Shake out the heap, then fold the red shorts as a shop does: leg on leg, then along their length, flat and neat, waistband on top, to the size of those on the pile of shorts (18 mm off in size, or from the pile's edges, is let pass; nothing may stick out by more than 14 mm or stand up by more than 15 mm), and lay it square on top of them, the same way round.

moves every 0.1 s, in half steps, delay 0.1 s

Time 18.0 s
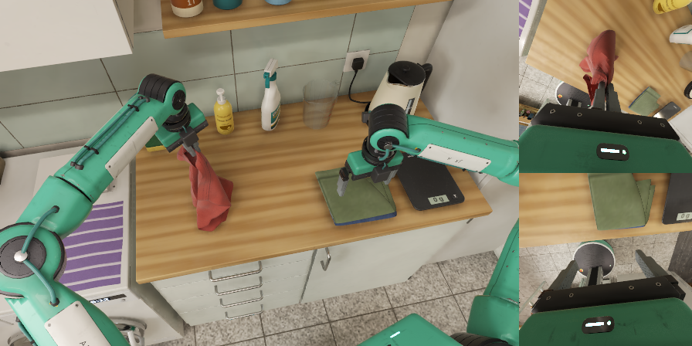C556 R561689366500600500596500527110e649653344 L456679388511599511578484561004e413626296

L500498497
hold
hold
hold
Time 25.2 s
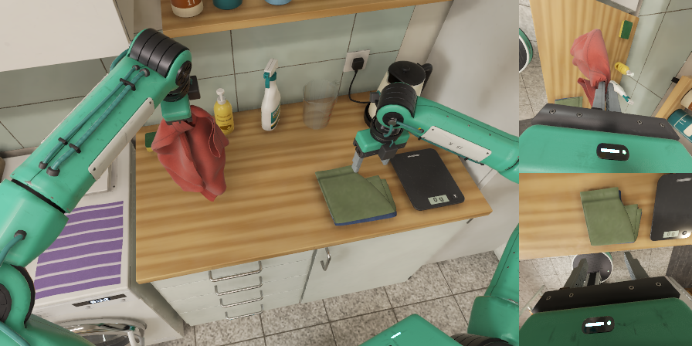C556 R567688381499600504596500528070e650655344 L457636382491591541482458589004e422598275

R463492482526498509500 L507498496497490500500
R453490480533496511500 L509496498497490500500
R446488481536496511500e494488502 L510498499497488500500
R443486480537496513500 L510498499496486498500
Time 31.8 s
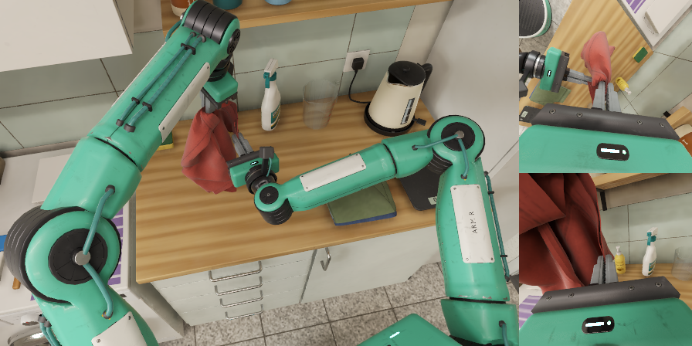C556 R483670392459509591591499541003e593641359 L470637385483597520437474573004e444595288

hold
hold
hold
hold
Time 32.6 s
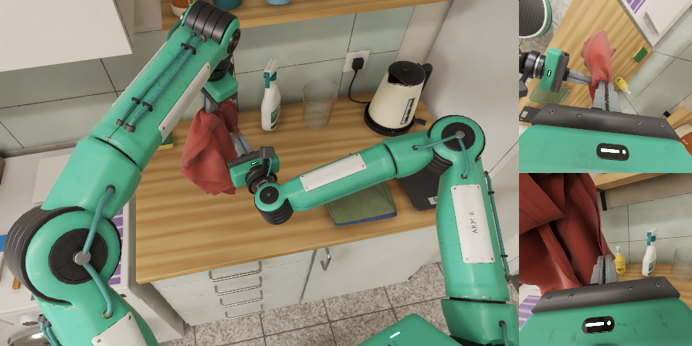C556 R484670392459509591591499541003e593641359 L470637384483597520437474573004e444595288

hold
hold
hold
hold
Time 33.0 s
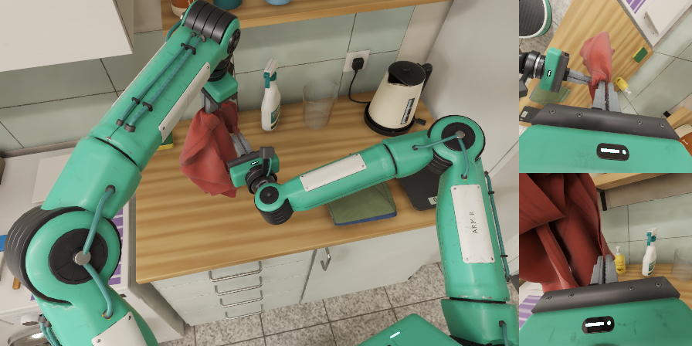C556 R484670392459509591591499541003e593641359 L470637384483597520437474573004e444595288

hold
hold
hold
hold
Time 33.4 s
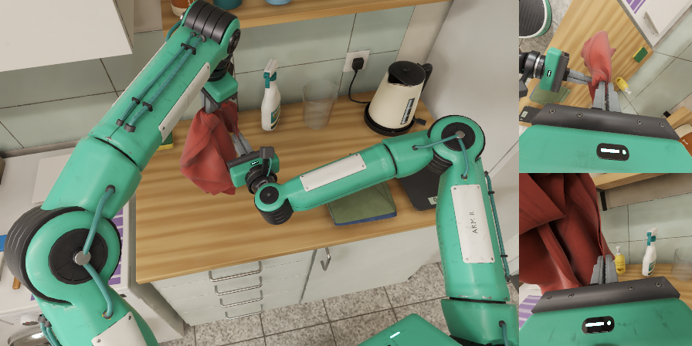C556 R484670392459509591591499541003e593641359 L470637384483597520437474573004e444595288

hold
hold
hold
hold
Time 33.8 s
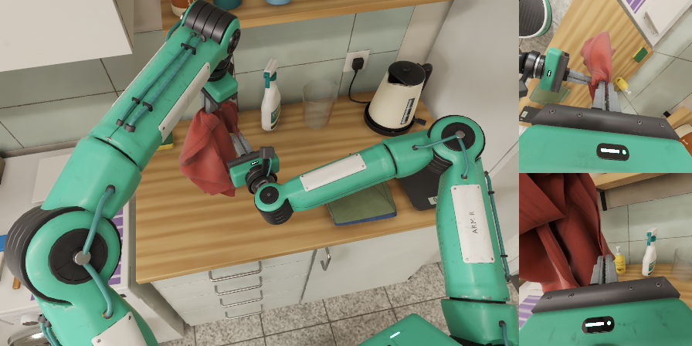C556 R484670392459509591591499541003e593641359 L470637384483597520437474573004e444595288

hold
hold
hold
hold
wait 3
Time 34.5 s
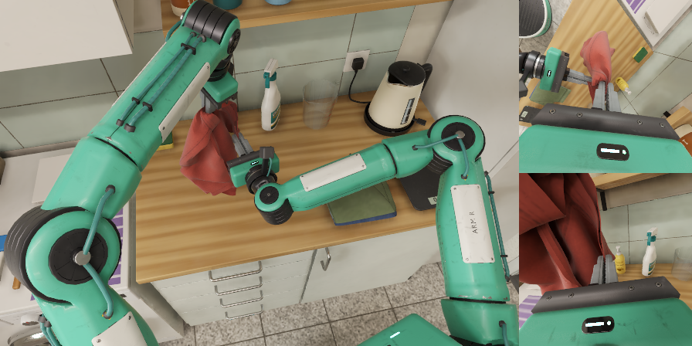C556 R484670392459509591591499541003e593641359 L470637384483597520437474573004e444595288

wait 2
R502496499500500497500
R506494500502500493500
R511490501505500488500
R516486500507500481500
R521480500509498471500
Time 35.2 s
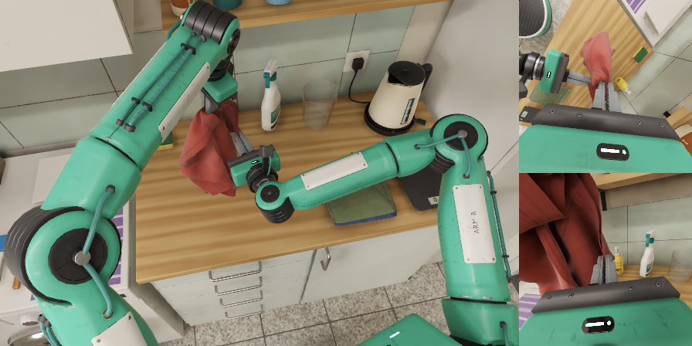C556 R485670392460509591591494541003e594639359 L470637385483597520437474573004e444595288

R524476503510498465500
R525474505510498462500
R524472503511500461500
R524470503511500461500
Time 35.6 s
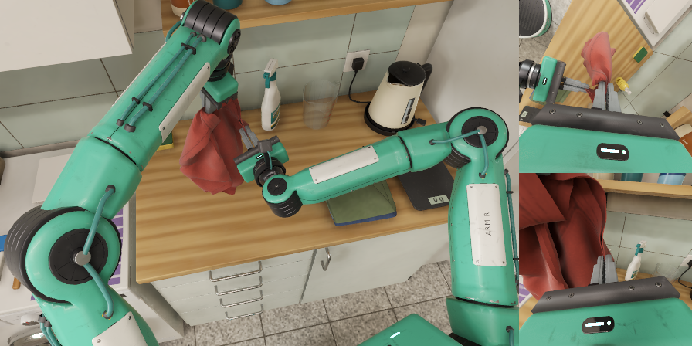C556 R489665393461512591586471541003e598630355 L470637384483597520437474573004e444595288

R523470502511500461500
R520468501511498461500
R517468501511498461500
R517466501513498463500
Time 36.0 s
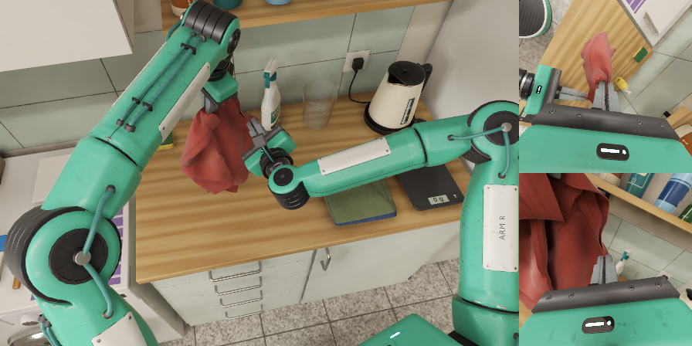C556 R494660394464516592574444538003e601620349 L470637385483597520437474573004e444595288

R514466501513498463500
R514464501511500461500
R514462501511500461500e496454461
R514460501511500461500
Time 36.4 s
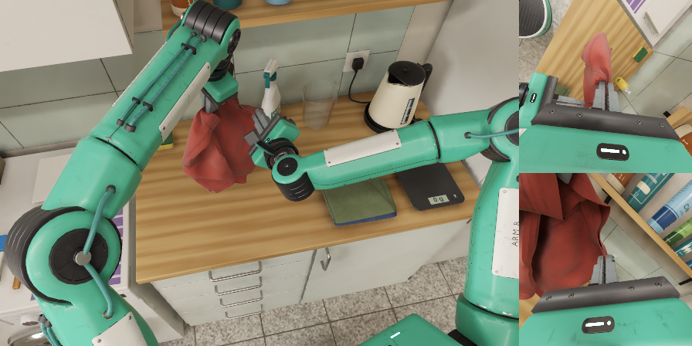C556 R497653395467517593554423533003e602611343 L470637385483597520437474573004e444595288

R513458499511498461500
R513458499511498461500
R513458499511498461500
R510458499513500463500
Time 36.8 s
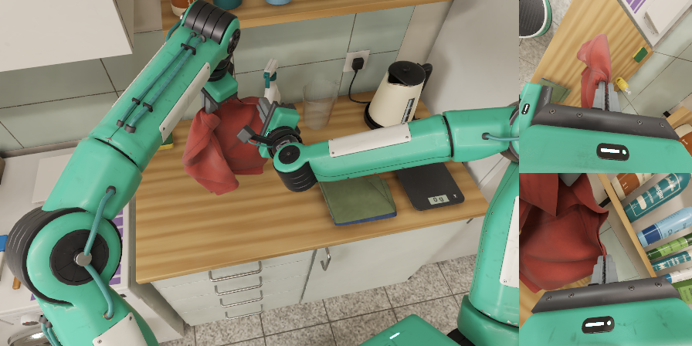C556 R500645396471518594530408527003e602601334 L470637384483597520437474573004e444596288

R507458499511500464500
R506462498509500468500
R506468498509498474500
R503478497507498483500
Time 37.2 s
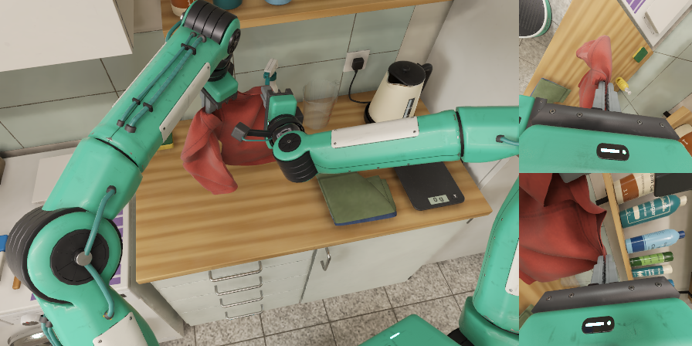C556 R502637396475518595505402520003e601595327 L470637384483597520437474573004e444596288

R502486499505500490500
R502492499
hold
R500496497500500500500
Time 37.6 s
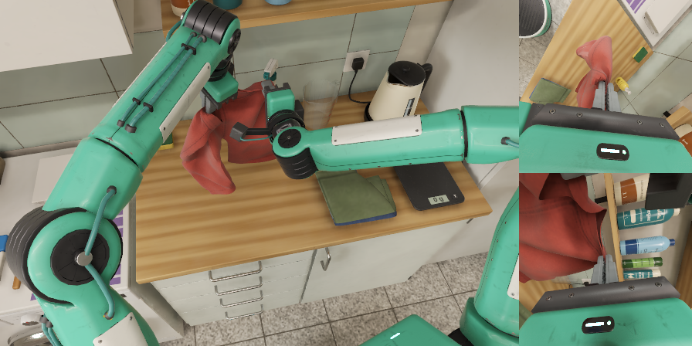C556 R502634397476517596496401516003e600593325 L470637385483597520437474573004e444596288

hold
R502498496
L499496496500500500540
L499492496500500500540
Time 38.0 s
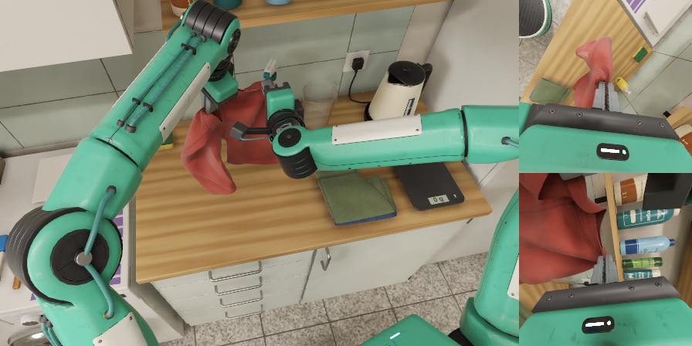C556 R502634396476517596496401517003e601593324 L470637384483597520437474573004e444596288

L496488495500500500540
L496486495500500500531
L496488495
L499492496
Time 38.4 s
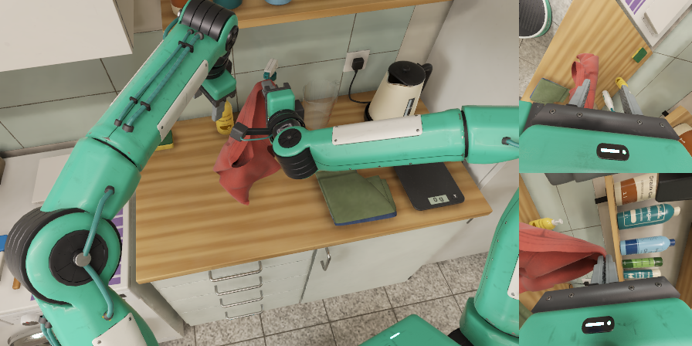C556 R502634396476517596496402517003e601593324 L469635384483597520436474573060e444595288

hold
L500498497
hold
hold
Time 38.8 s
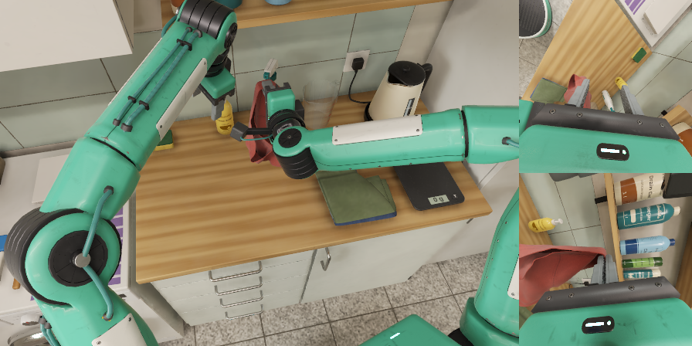C556 R502634396476517596496401517003e601593324 L469634384483597520437474573060e444595287

hold
hold
hold
hold
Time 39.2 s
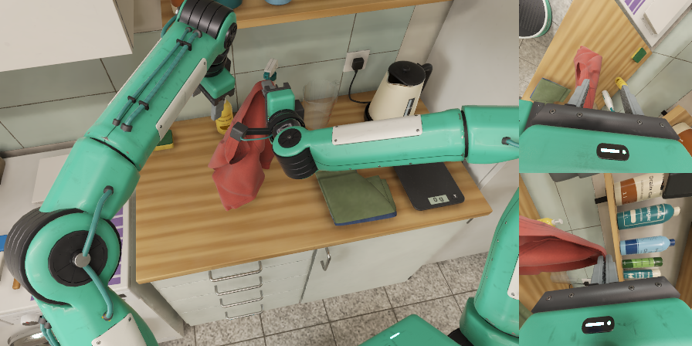C556 R502634396476517596496401517003e601593324 L469634384483597520437474573060e444595287

L502498496
hold
hold
hold
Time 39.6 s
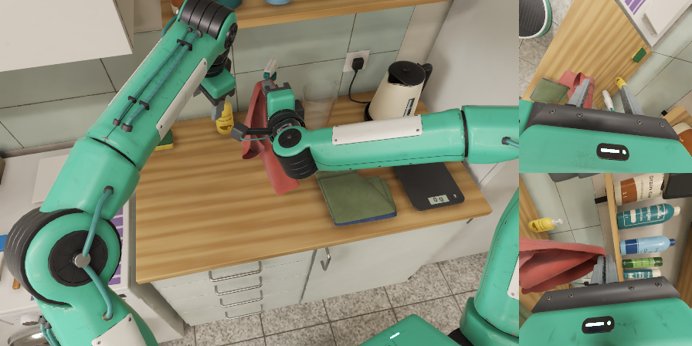C556 R502634396476517596496401517003e601593324 L469634384483597520437474573060e444595287

hold
L497500497502502499500
L490500495503504495500
L479502491504506489500
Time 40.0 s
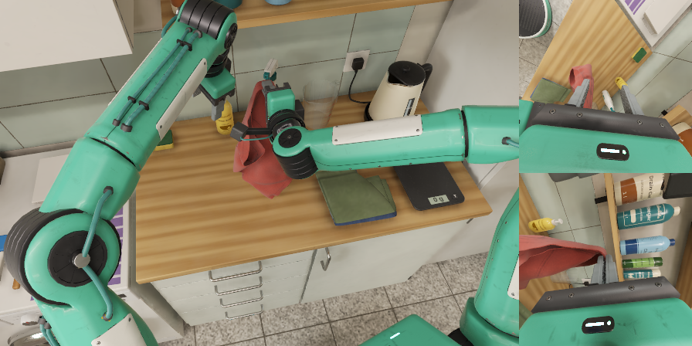C556 R502634396476517596496401517003e601593324 L469634384483597520437474573060e443595287

L470504489506508482500
L458508489509512477500e425518475
L453512488512516471500e413526470
L457514487512518468500
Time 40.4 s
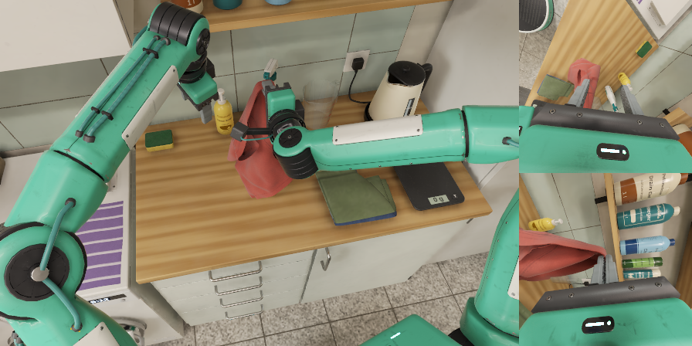C556 R502634396476517596496401517003e601593325 L464635383494597523438478575060e432597283

L464518489511518467500
L475520493511518467500
L486522496511518467500
L495522497511518467500
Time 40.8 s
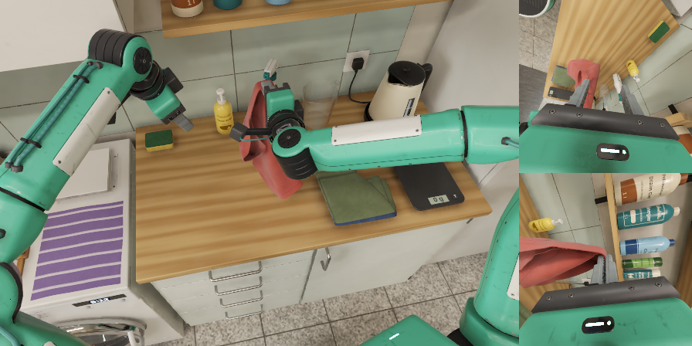C556 R502634396476517596496401517003e601593324 L455640381522592531445486582060e413606277

L500526497508518467500e448556498
L503530497508518467500
L504534499508516467500e448576508
L504538499508516467500e447596515
